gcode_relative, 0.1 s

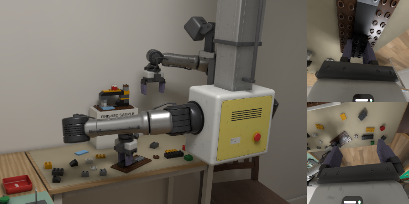R 528 37 311, 0 0 -100, 0 -100 0, 94. L 367 267 30, 0 0 -100, -92 -38 0, 30. Base. Camera -1098 1057 734, 82 -52 -24, -52 -85 5

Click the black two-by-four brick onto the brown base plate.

T2 G91 G1 X0.0 Y0.0 Z-1.4 A0.0 B0.0 C0.0 S0.0
